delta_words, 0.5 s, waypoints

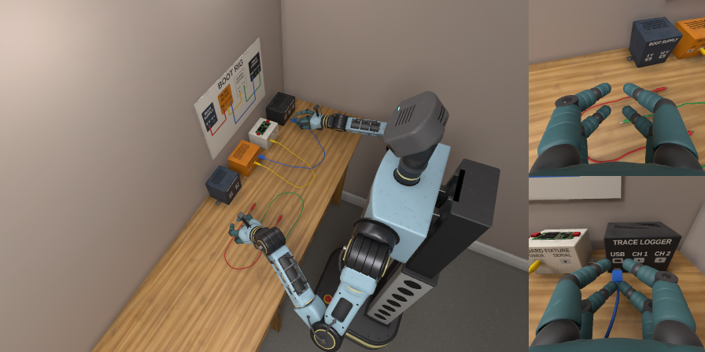R 80 1064 1123, -85 24 47, 48 1 88, 14, tips 19 -15 131, 19 15 131, -19 9 132, -19 -7 131. L -175 991 505, -57 61 55, 70 0 72, 15, tips 19 16 131, 19 -15 131, -19 -16 131, -19 16 131. Base. Camera 1945, -7 80 59, 100 8 0

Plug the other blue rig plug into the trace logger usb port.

R left 11 down 2 away 8 tipaway 2 cw 1 tipleft 2 close 1i500500500m500485493r500516492 L right 0i500500500m500500500r500500500 B500500500
